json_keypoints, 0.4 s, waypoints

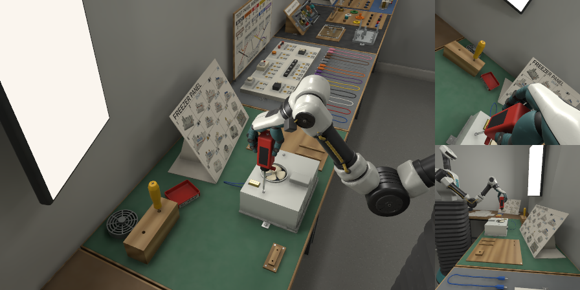R 554 -226 275, -2 -1 -100, 97 -25 -1, 35, tips 15 21 124, 22 71 125, 5 71 125, -11 71 122, -28 67 109. Base. Camera 503 530 927, 18 -74 -64, -98 -21 -3
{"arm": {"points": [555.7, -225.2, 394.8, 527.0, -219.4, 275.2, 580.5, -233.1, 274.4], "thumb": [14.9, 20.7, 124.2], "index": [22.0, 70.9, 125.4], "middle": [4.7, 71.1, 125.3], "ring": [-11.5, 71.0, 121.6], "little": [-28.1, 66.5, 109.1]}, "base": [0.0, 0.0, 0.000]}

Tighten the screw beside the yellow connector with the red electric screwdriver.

{"arm": {"points": [555.5, -225.8, 388.0, 534.1, -221.9, 268.3, 573.1, -231.9, 267.7], "thumb": [17.8, 68.7, 102.2], "index": [20.3, 42.0, 114.3], "middle": [4.8, 54.9, 119.7], "ring": [-11.6, 61.7, 119.5], "little": [-28.0, 66.4, 109.1]}, "base": [-0.2, 0.0, 0.000]}
